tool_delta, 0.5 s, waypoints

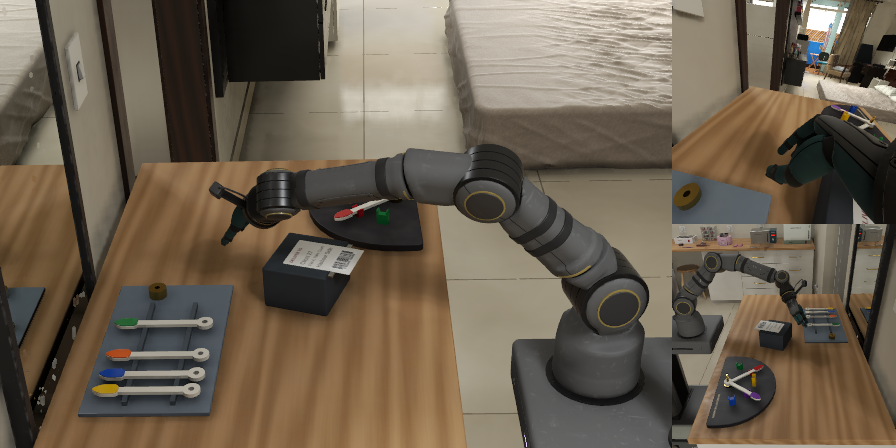R -203 907 1529, -58 81 13, 21 -1 98, 10, tips 12 24 105, 12 56 105, 6 37 62. Base. Camera 1852, -2 50 86, 100 3 0

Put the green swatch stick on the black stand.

R543363552513503484501t500500500i500500500m500500500 B500500500
